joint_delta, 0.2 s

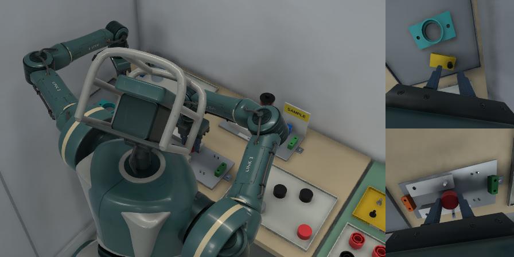R joints 105 -17 -110 77 -70 71 -98, 364 162 64, 0 -1 -100, 11 -99 1, 38. L joints 112 81 -119 84 -87 84 -22, 412 545 76, -1 2 -100, 41 91 1, 38. Torso joints 373. Base. Camera -383 -516 1192, 51 46 -72, 68 -74 1

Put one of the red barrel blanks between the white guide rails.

R494498496498496496500491
